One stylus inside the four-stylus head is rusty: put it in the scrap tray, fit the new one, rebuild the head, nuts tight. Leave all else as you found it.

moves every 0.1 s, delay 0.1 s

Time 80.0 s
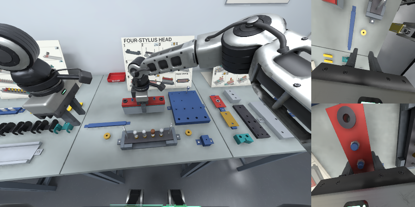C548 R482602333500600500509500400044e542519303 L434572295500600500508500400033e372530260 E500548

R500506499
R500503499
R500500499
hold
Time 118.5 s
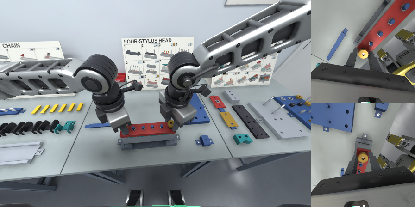C548 R511583297500600500560500420033e574495293 L468583293500600500560500420034e396533290 E500548

R500500500500445500500 L500500500500445500500e499499500
R500500500500445500500 L500500500500445500500
R500500500500445500500 L500500500500445500500
R500500500499445500500e504509501 L500501500500445500500e500499500
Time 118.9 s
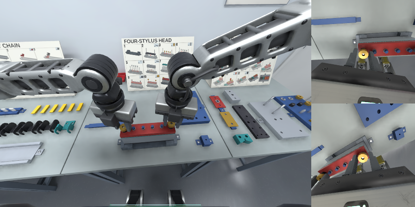C548 R511583297500600501600500490033e576499294 L468583293500600500600500490034e396534290 E500548

R500500500499445500500 L500500500500444500500
R500500500500445500500 L500499500500444500500
R500500500501445500500e502507502 L500499500500445500500
R500500500500448500500 L500500500500449500500
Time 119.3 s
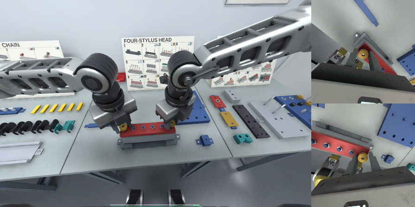C548 R511583297500600500574500567033e578503295 L468583293500600500574500568034e396533290 E500548

R500500500500468500500 L500501500500468500500
R500500500500489500500
L500500500
R500500500500500500467 L500500500500500500467
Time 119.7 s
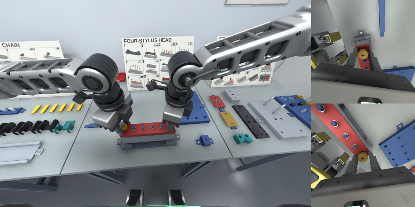C548 R511583297500600500533500594033e579505296 L468583293500600499533501594034e396533290 E500548

hold
L500500500
hold
hold
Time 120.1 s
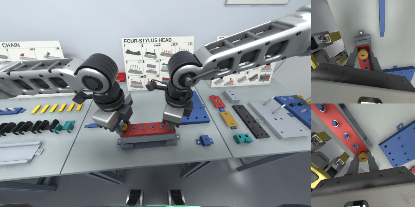C548 R511583297500600500533500594025e579505296 L468583293500600499533501594034e396533290 E500548

hold
hold
hold
R500500500500504500500 L500500500500504500500
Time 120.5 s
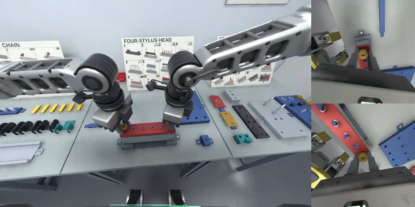C548 R511583297500600500533500594025e579505296 L468583293500600499533501594027e396533290 E500548

R500500500500523500500e497496499 L500500500500523500500
R500500500500544500500 L500500500500544500500
R500500500500554500500e496491498 L500500500500553500500
R500500500500555500500 L500500500500555500500
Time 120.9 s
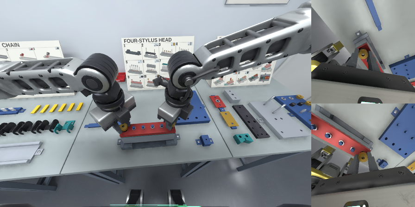C548 R510583297500600500571500571025e579504295 L468583293500600500570501571027e396533290 E500548

R500500500500555500500e496491497 L500500500500556500500e499497499
R500500501500555500500 L500500500500555500500
R501500501500555500500e496490497 L499500499500555500500
R501500501500555500500 L499500499499555500500
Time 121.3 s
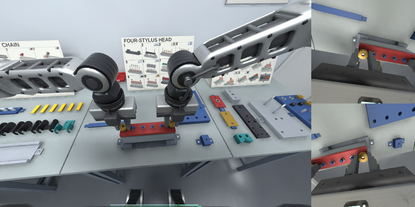C548 R510583297500600500600500496025e577499294 L468583294500600500600500496027e396532291 E500548

R501500501500556500500 L499500499499555500500
R501500501500556500500e494489496 L499500499499556500500
R501500501500555500500 L499500499500556500500
R501500500500555499500 L499500500500555500500
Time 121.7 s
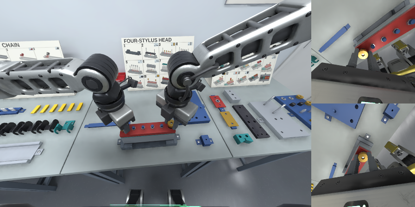C548 R510583297500600500564500423025e575495293 L468583293500600500563500423027e396533290 E500548

R502500500500555499500e492487495 L498500500499555501500e499497500
R502500500500556500500 L498500500500555501500
R502501500500556499500 L498500500500555501500
R502501500500555499500e489486493 L498500500500555501500
